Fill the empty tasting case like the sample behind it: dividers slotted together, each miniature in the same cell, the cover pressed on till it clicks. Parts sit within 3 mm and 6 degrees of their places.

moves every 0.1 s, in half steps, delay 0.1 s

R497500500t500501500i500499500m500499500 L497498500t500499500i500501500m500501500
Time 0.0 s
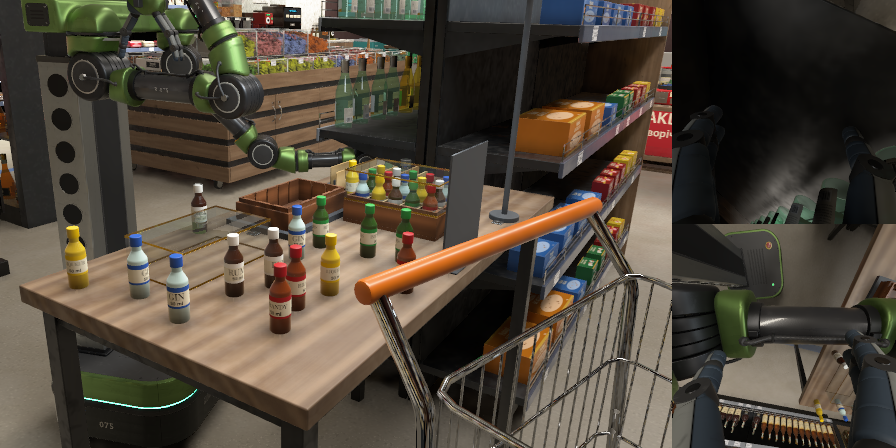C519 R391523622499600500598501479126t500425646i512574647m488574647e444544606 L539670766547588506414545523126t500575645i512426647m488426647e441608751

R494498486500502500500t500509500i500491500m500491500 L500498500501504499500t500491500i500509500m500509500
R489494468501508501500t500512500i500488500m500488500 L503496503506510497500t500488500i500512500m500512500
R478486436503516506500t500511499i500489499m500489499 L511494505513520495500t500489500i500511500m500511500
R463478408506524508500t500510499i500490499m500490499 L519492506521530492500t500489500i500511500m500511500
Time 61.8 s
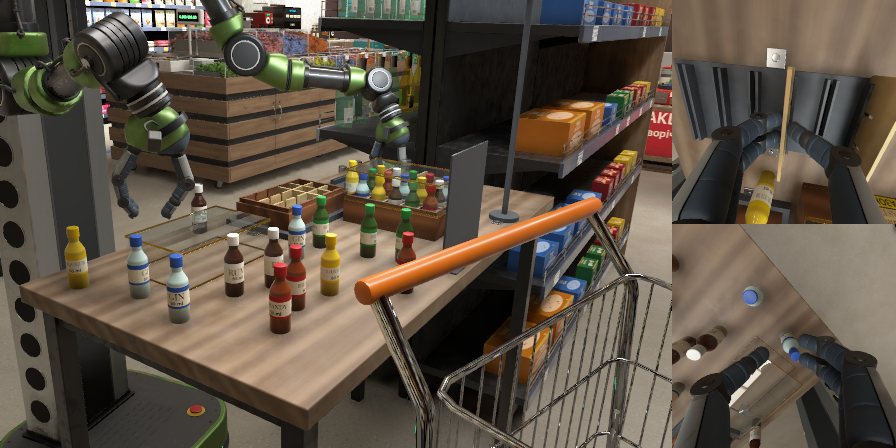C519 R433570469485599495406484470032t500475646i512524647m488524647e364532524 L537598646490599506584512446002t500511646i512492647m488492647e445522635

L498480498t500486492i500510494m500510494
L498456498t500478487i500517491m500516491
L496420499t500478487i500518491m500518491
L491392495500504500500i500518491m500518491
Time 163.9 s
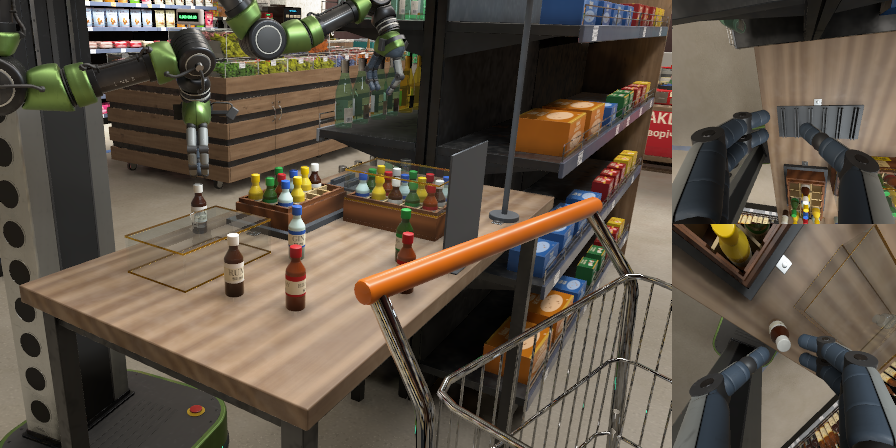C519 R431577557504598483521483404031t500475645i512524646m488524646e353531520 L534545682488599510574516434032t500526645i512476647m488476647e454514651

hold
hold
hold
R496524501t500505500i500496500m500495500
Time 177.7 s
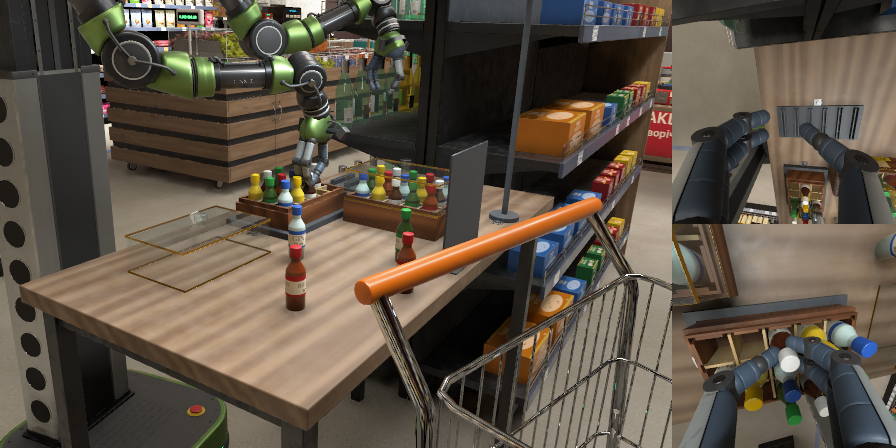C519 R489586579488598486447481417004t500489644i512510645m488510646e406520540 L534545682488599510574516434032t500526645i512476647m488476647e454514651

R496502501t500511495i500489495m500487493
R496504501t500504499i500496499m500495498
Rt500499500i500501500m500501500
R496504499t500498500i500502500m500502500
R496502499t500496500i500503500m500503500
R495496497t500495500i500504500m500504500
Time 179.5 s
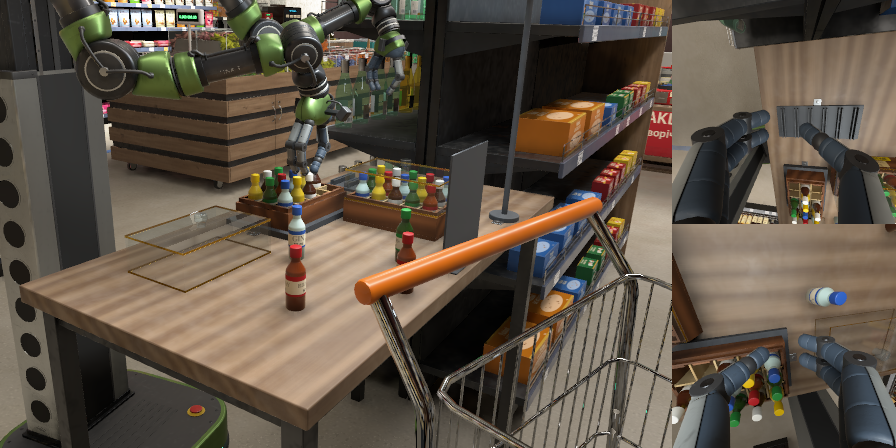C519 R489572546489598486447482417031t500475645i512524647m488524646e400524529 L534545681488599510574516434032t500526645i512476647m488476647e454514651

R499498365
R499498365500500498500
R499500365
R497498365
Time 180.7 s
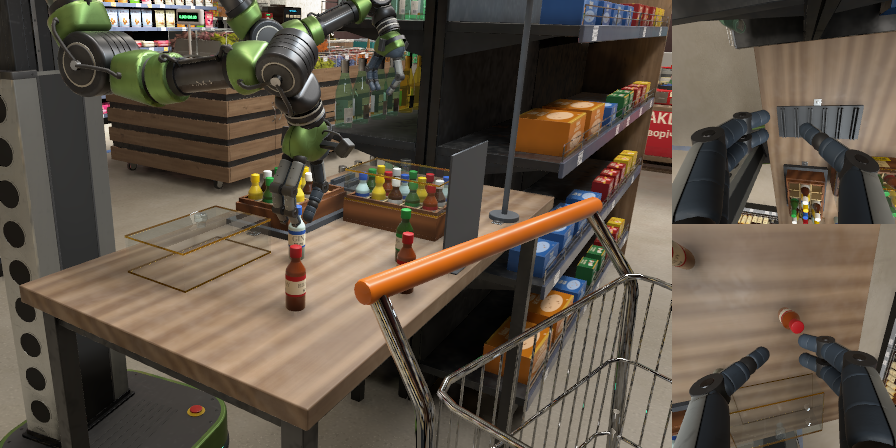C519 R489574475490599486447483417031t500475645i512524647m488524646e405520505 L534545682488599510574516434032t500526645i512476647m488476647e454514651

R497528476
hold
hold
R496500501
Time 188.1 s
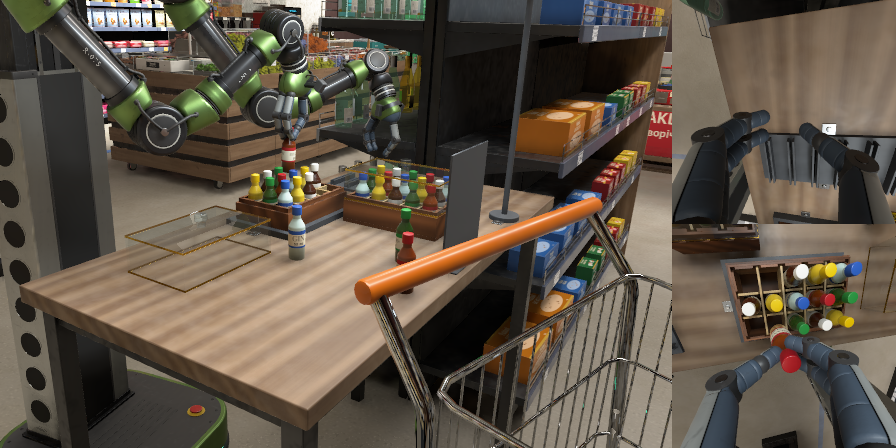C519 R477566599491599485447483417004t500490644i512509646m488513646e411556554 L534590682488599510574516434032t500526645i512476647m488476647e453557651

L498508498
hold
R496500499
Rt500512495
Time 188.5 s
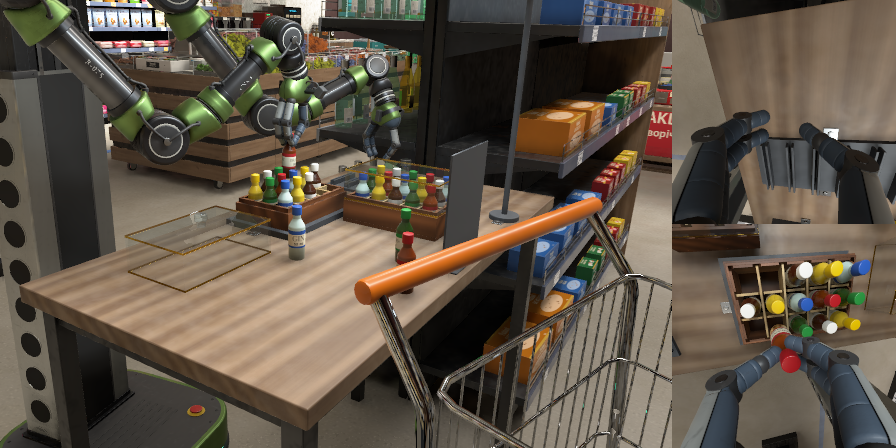C519 R477568599491599485447483417004t500490644i512509646m488513646e412559555 L534592682488599510574516434032t500526645i512476647m488476647e454561651

hold
hold
R498512498497500496500
R497524496497500492500
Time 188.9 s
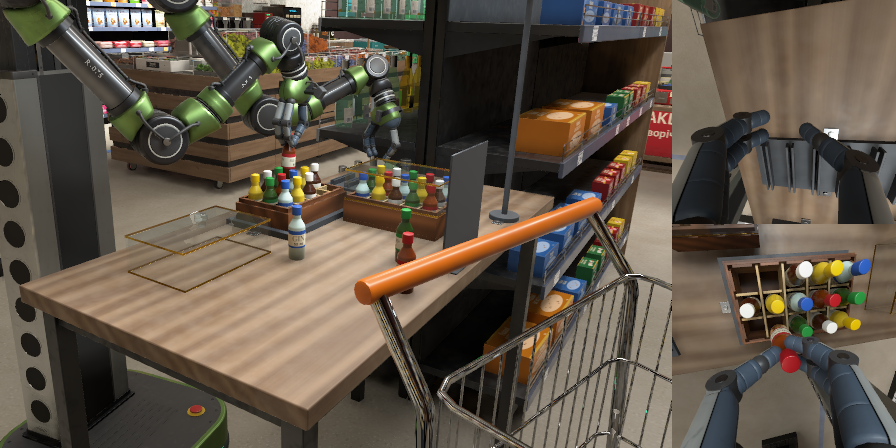C519 R477568599491599485447483417004t500490644i512509646m488513646e412559555 L534592682488599510574516434032t500526645i512476647m488476647e454561651

R497538496
R497544496499500494500
R498554498
R498560498
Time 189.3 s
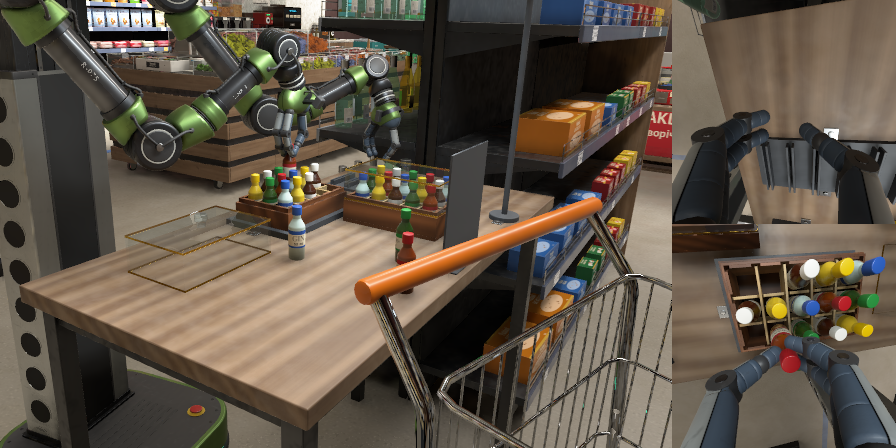C519 R477577599495599484446484417004t500490644i512509646m488513646e408563553 L534592682488599510574516434032t500526645i512476647m488476647e454561651

R498558498
R498546498
R496530499
R498516498
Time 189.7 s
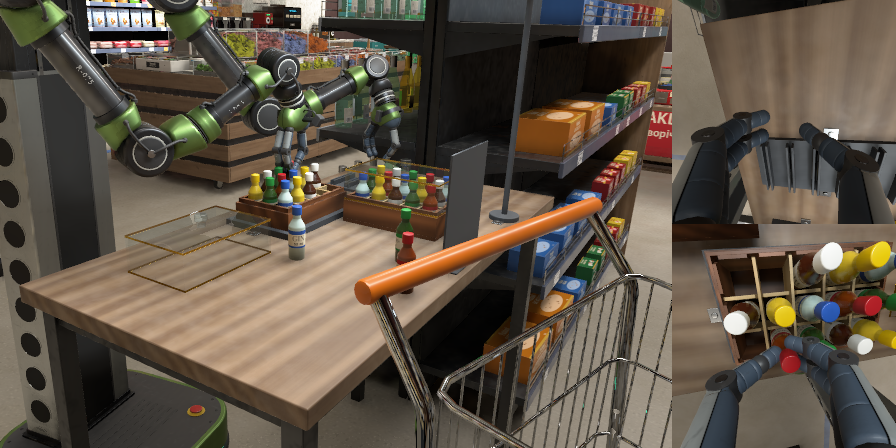C519 R477585599495599484446484417004t500490644i512509646m488513646e405565551 L534592682488599510574516434032t500526645i512476647m488476647e454561651

hold
R498502500
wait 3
R496504499t500506498i500495498m500493497
Rt500499500i500499500m500499500
Rt500498500i500502500m500502500
Rt500497500i500503500m500503500
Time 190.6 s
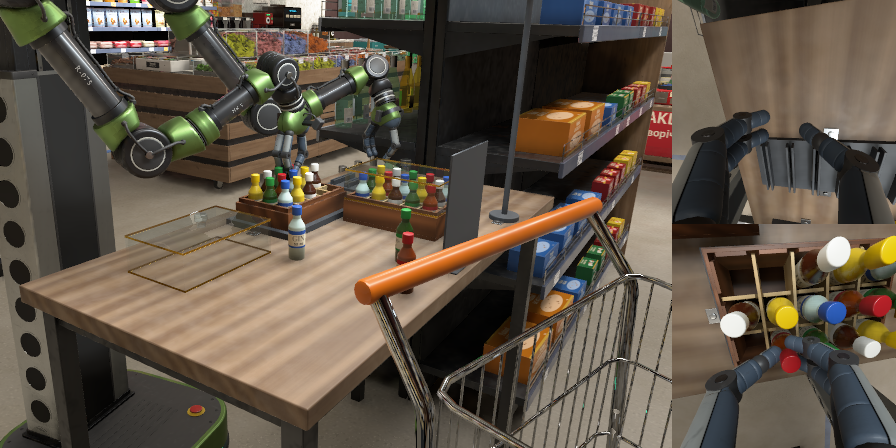C519 R477586599495599484446484417005t500489645i512510646m488514646e404565551 L534592682488599510574516434032t500526645i512476647m488476647e454561651

Rt500496500i500504500m500504500
R498496498t500491500i500510500m500508500
R498478498t500487500i500512500m500511500
R498460498t500490501m500508500
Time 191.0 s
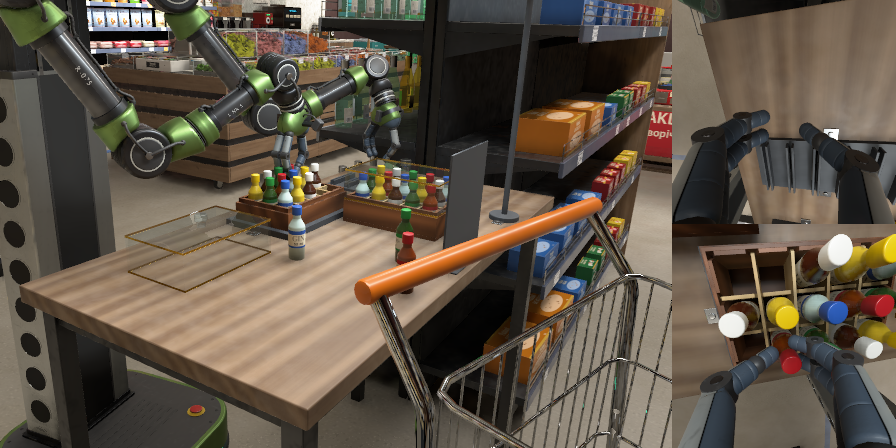C519 R477587599495599484446484417015t500484644i512515646m488518646e404566551 L534592682488599510574516434032t500526645i512476647m488476647e454561651

R497450496t500495501
R498448488500502500500
R502448459500506502500m500499500
R508450428500514502500
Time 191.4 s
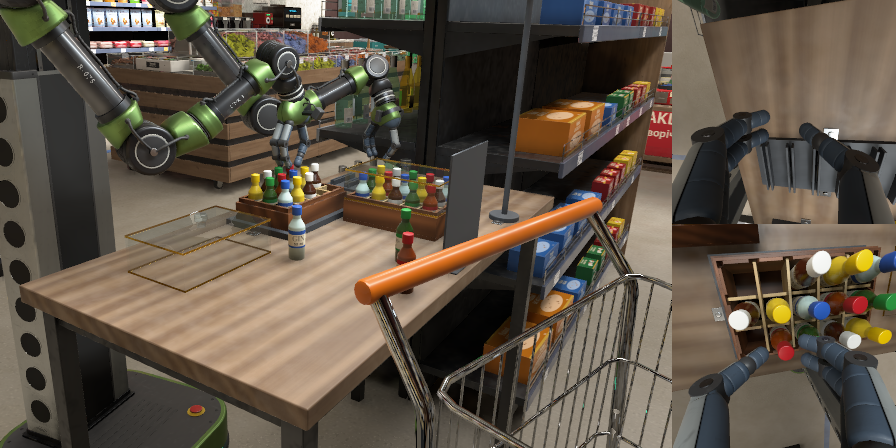C519 R477579598495599484446484417033t500475645i512524646m488526646e406564552 L534592682488599510574516434032t500526645i512476647m488476647e454561651

R512462399500520502500
R514476383500522502500
R513490377500524502500
R512496375500524502500
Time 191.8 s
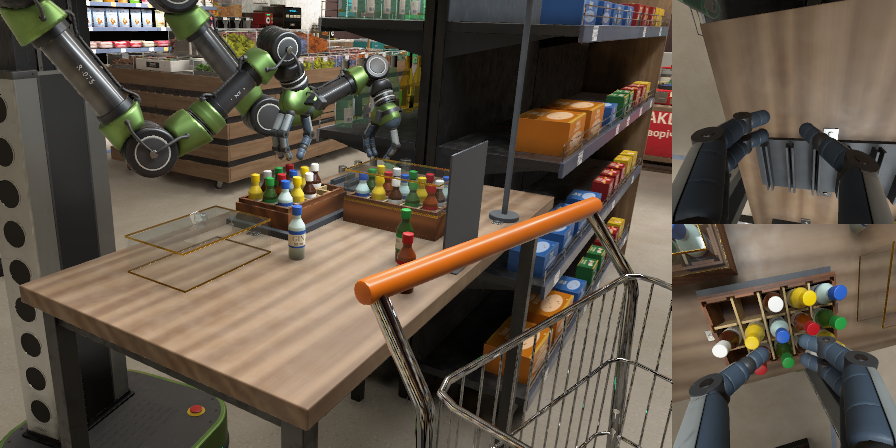C519 R479572580492599486437484424032t500475645i512524646m488525646e409565544 L534592681488599510574516434032t500526645i512476647m488476647e454561651

R512498375500526502500
R514498375500524502500
R514500375500524502500
R514498375500524502500
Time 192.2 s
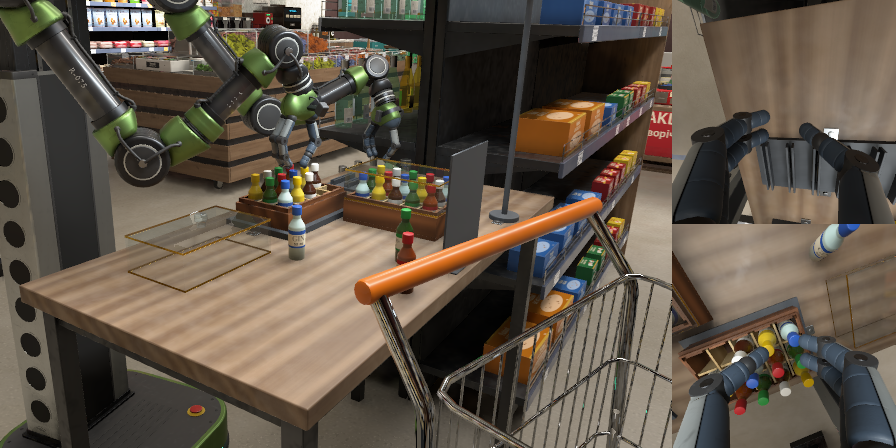C519 R482572561489599488427484434032t500475645i512524646m488525646e409566537 L534592682488599510574516434032t500526645i512476647m488476647e454561651

R513500375500526502500
R513502375500524502500
R513514381500524502500
R511526391500520502500
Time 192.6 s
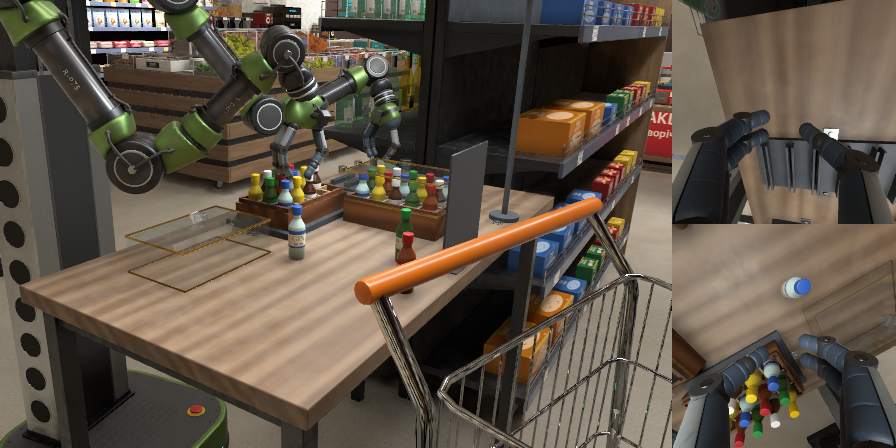C519 R484572539486599490418483445032t500475645i512524646m488525646e409567528 L534592682488599510574516434032t500526645i512476647m488476647e454561651

R507536422500516500500
R501538453
R499526482
R497512494
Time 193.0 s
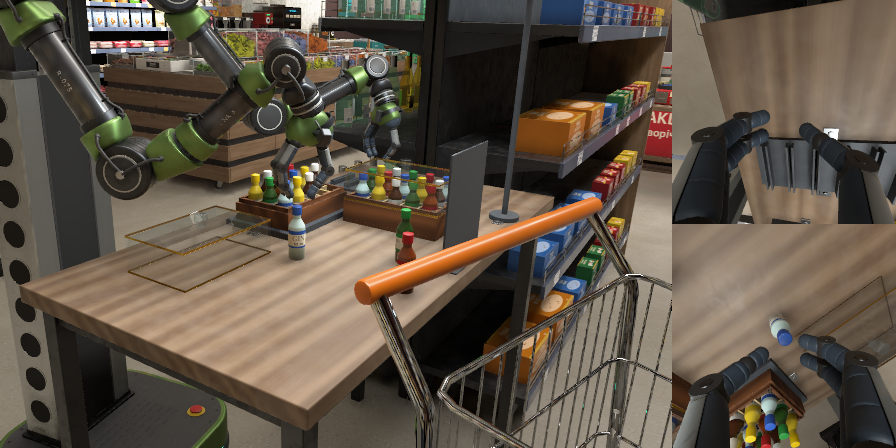C519 R486578524484598493413483454032t500475645i512524646m488525646e408568522 L534592681488599510574516434032t500526645i512476647m488476647e454561651

hold
hold
hold
R498522498t500504500i500497500m500497500
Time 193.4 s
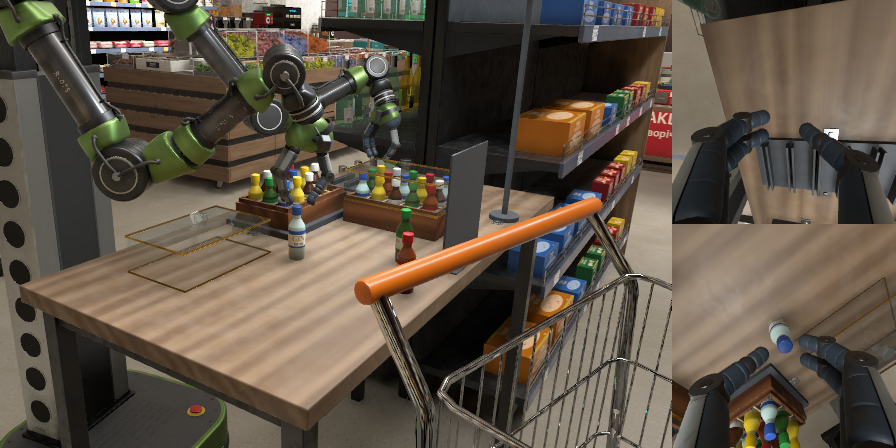C519 R486580523484598492413483454032t500475645i512524646m488525646e407568522 L534592682488599510574516434032t500526645i512476647m488476647e454561651

R497544496498502500500t500505500i500496500
R497550496t500505500i500496500m500496500
R498538498t500505500i500496500m500496500
R498520500t500505500i500496500
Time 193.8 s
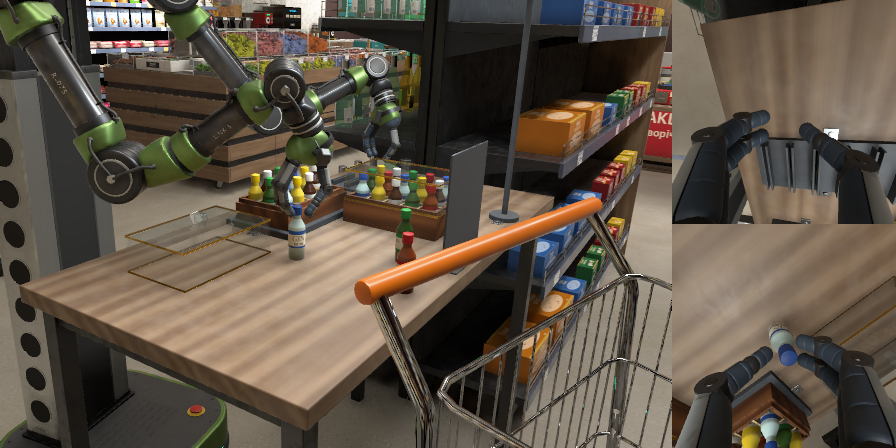C519 R486586523484598492412482455024t500480645i512520646m488521646e404570522 L534592682488599510574516434032t500526645i512476647m488476647e454561651

Rt500505500i500496500m500496500
Rt500505500i500496500
Rt500505500i500496500m500496500
Rt500504500i500496500m500496500
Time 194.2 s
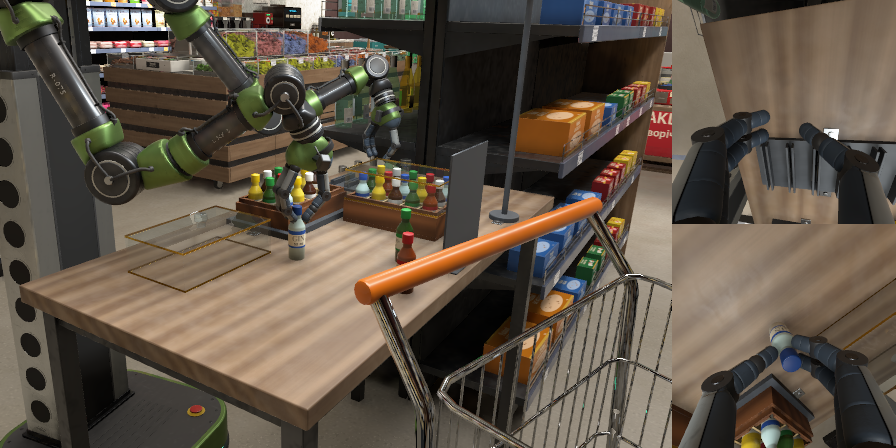C519 R486588523484598491412482455013t500486645i512516646m488517646e403570522 L534592682488599510574516434032t500526645i512476647m488476647e454561651

R498494498t500503500i500496500
R498478500t500499500i500496500m500501500
R498456502t500505498i500498499m500498499
R504424514500496500500t500514494i500492497m500491497
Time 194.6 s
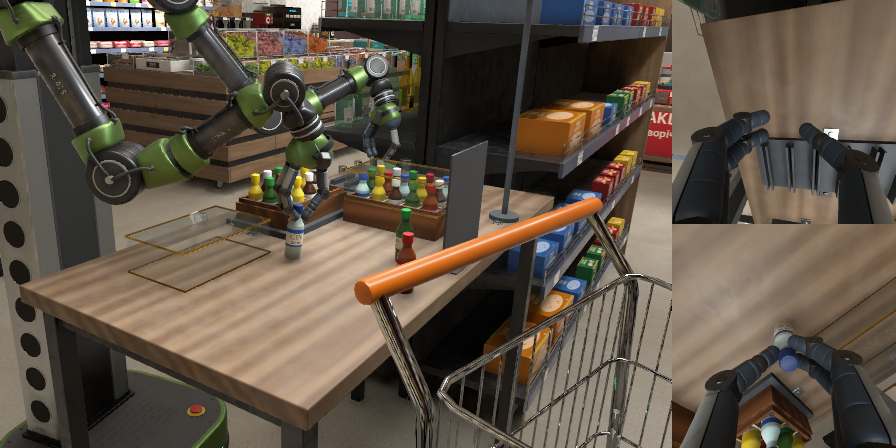C519 R486586523484598492412482455009t500487646i512512647m488516646e404570522 L534592682488599510574516434032t500526645i512476647m488476647e454561651

R510398529500494500500t500516492i500490495m500488496
R518390556500490500500t500515492i500488494m500487495
R525398577502486500500i500487494m500487495
R526414599502482500500t500515493i500486494m500485494
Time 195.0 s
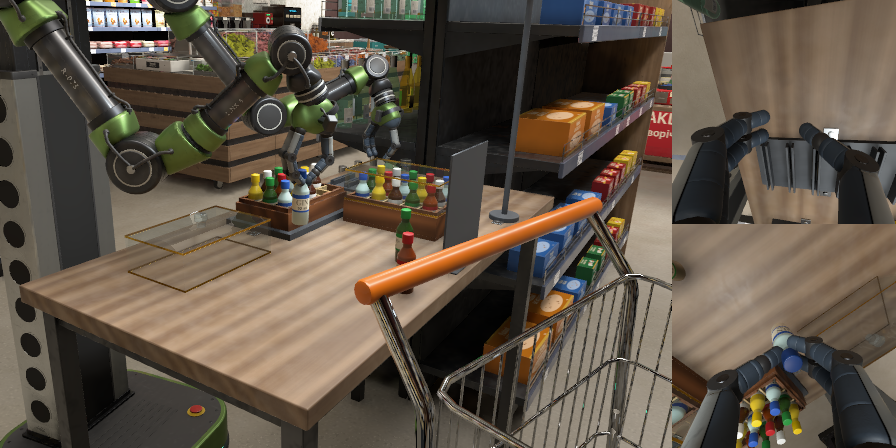C519 R489570530485598491414482452004t500492644i512512646m488514646e412565524 L534592681488599510574516434032t500526645i512476647m488476647e454561651

R526428611500480500500t500515492i500485493
R519444621500480500500m500484493
R514454625500478500500
R506464630502478500500
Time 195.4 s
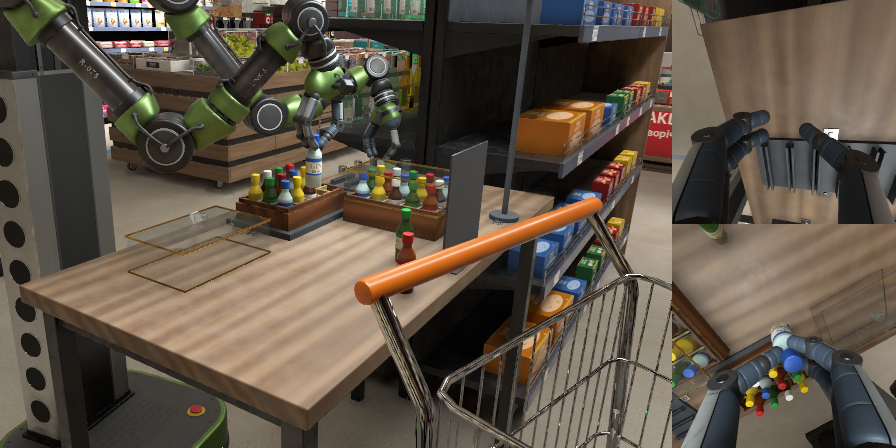C519 R494558549486598489421482442004t500492643i512512646m488514646e423557533 L534593682488599510574516434032t500526645i512476647m488476647e454561651

R501472633502476500500
R491480635502476500500
R481484634500476500500
R470488632500478500500
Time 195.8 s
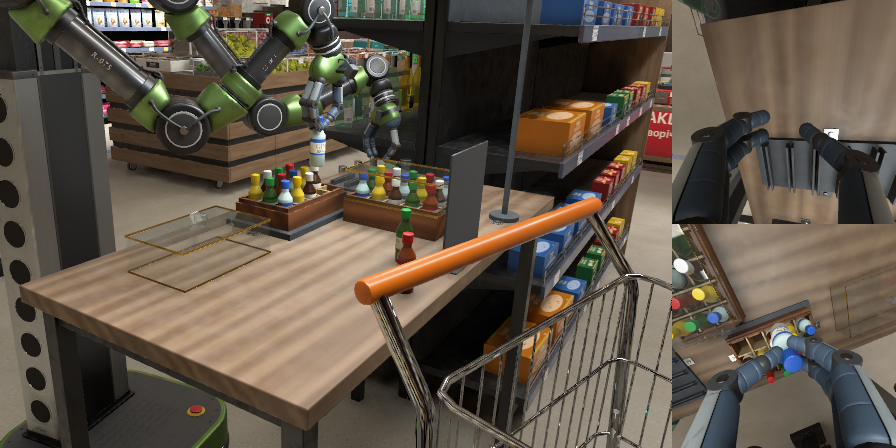C519 R494553573487598487430482431004t500492643i512512646m488514646e427551545 L534592682488599510574516434032t500526645i512476647m488476647e454561651

R462492631502478500500
R456500628502478500500
R450514620502478500500
R455544595502482500500
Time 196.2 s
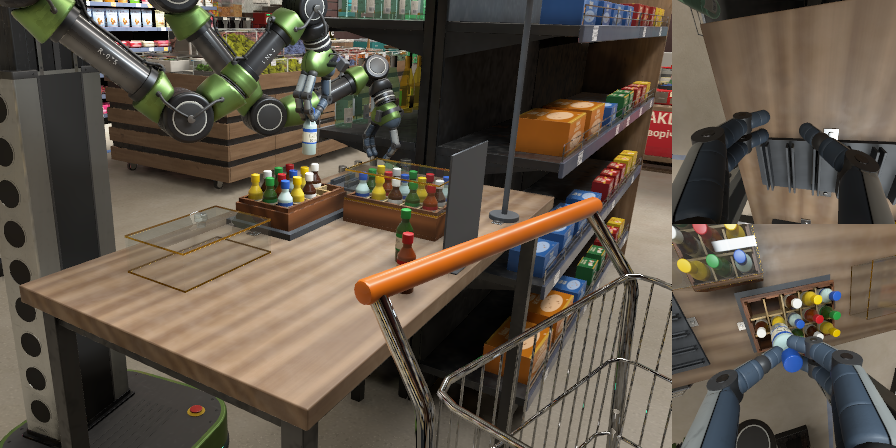C519 R488553597489598485441482422004t500492643i512512646m488514646e425548557 L534592682488599510574516434032t500526645i512476647m488476647e454561651

R465574564502488500500
R480582531
R489568510
R496540501
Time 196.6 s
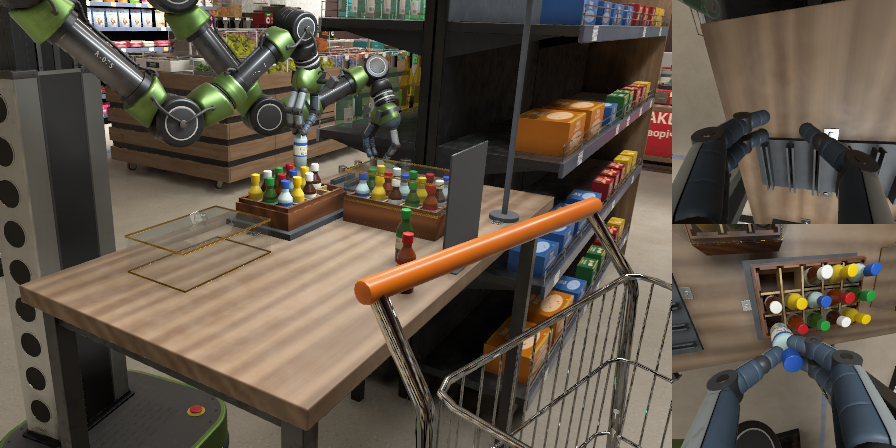C519 R483566608490598485446482418004t500492643i512512646m488514646e417553560 L534592682488599510574516434032t500526645i512476647m488476647e454561651

hold
hold
Rt500515493i500484493m500483493
hold
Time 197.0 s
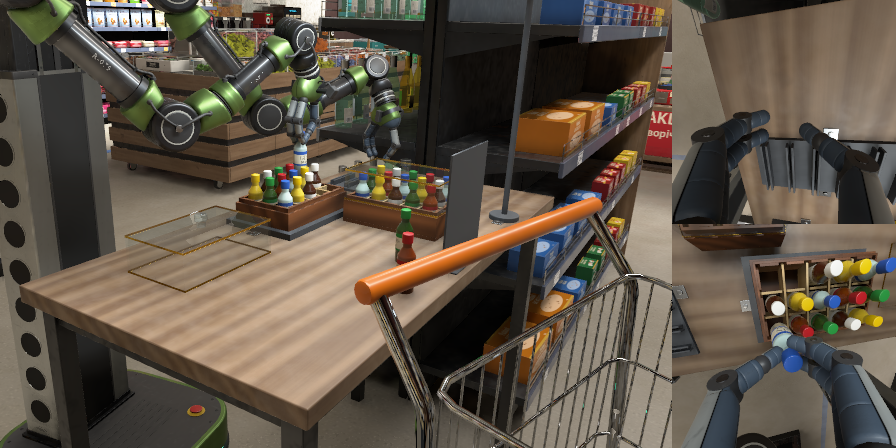C519 R483568608490598485446482418004t500492643i512512646m488514646e417554560 L534592682488599510574516434032t500526645i512476647m488476647e454561651

R496500499500498498500
R496508499497498496500
R496520501497498494500
R496532501t500514494i500486494m500484493
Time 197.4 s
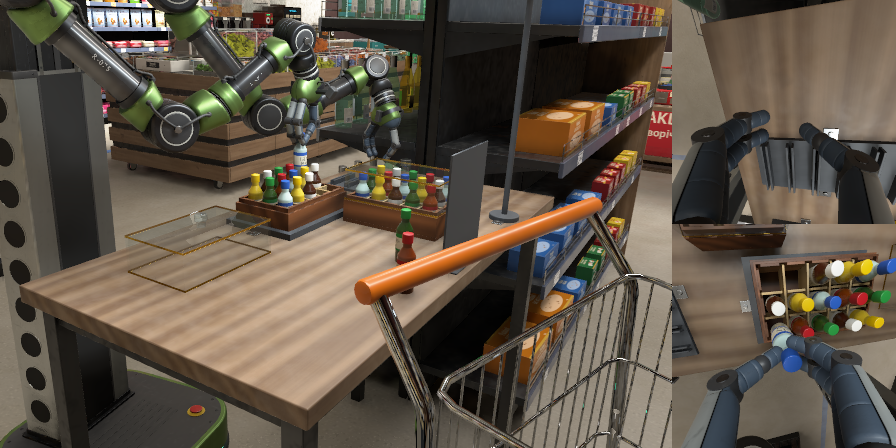C519 R483570608491598485447482417004t500492644i512511646m488514646e416554560 L534592682488599510574516434032t500526645i512476647m488476647e454561651

R496544501
R498554498
R498560498
R498556498
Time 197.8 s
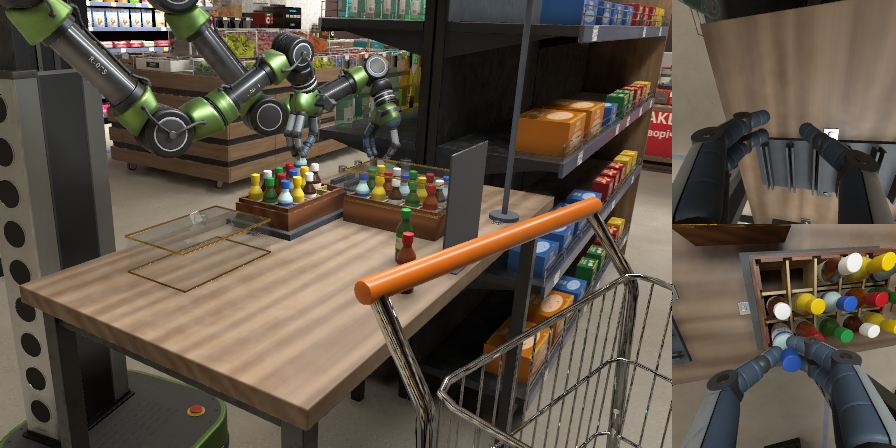C519 R483579608493598484447483417004t500491644i512511646m488514646e413558558 L534592682488599510574516434032t500526645i512476647m488476647e454561651

R498546498t500513494i500488495m500486494
R498530498
R498516498
hold
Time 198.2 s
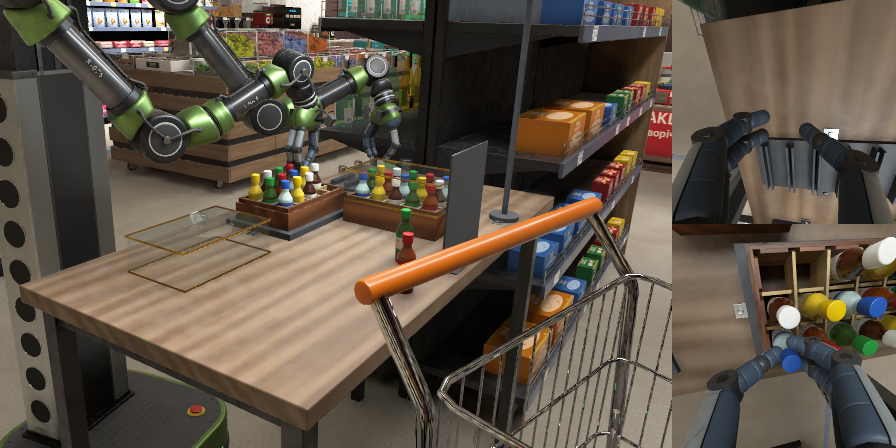C519 R483586608493598484447483417004t500491644i512511646m488514646e411559557 L534592682488599510574516434032t500526645i512476647m488476647e454561651

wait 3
R498502498t500509496i500491496m500489495
R498504498t500503499i500497499m500496499
Rt500499500i500501500m500501500
R496504499t500498500i500502500m500502500
R496502499t500496500i500503500m500503500
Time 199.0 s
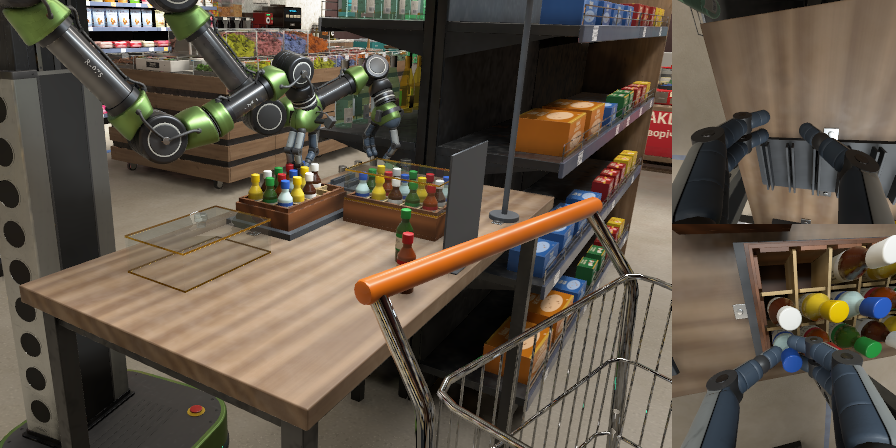C519 R483586608493598484447483417006t500490644i512513646m488515646e411559557 L534592682488599510574516434032t500526645i512476647m488476647e454561651

R498496498t500495500i500504500m500504500
R498478498t500486501i500511500m500511500
R498458498i500512500m500511500
R501448492i500507501m500507501
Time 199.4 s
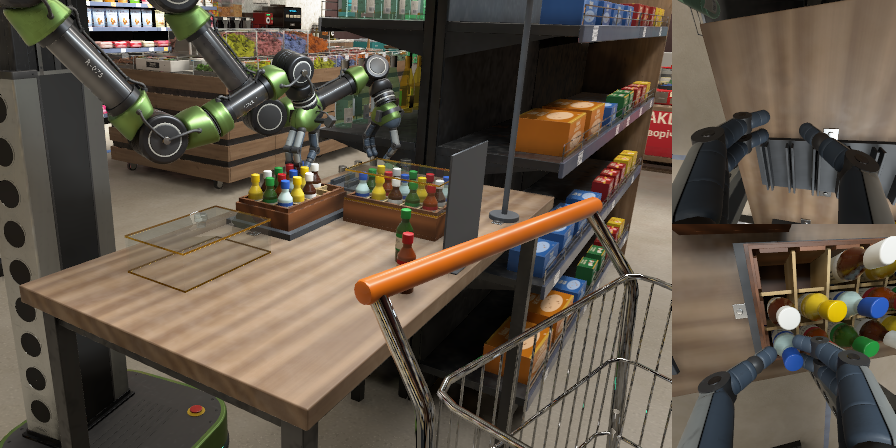C519 R483585608493598484447483417023t500481645i512520646m488523646e411559557 L534592682488599510574516434032t500526645i512476647m488476647e454561651

R509446480500496498500m500501500
R527448452500492498500i500499500m500497500
R547452421499486496500i500499500
R560460397499482496500
